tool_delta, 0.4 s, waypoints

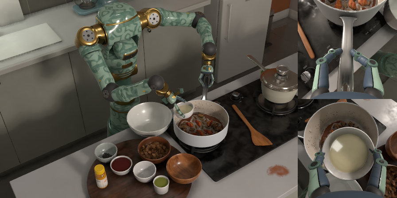R 94 1059 1237, 66 74 -11, -17 0 -99, 79, tips 0 -45 97, 0 45 97. L 211 1104 1451, -13 82 -56, -98 0 22, 12, tips 0 10 95, 0 -13 96. Camera 1236, -3 63 78, 100 5 0

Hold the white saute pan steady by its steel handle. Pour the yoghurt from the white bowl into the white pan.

R526481529500510500485t500535501i500450494 L499500501500500500488t500482489i500528483
